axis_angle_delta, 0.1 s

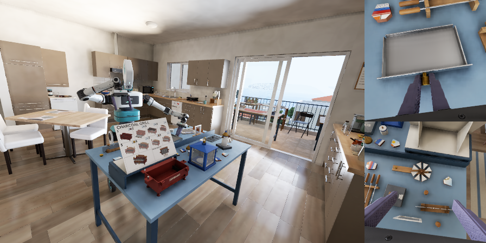R 471 -190 377, 45 6 -89, 14 -99 0, 128. L 497 426 19, 6 -49 -87, -99 -13 0, 19. Base. Camera 1825 -664 644, -73 63 -25, 64 77 7

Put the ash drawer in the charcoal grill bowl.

left position: 0.0 0.0 0.7; gripper: 0.0
base: 0.0 0.0 0.0
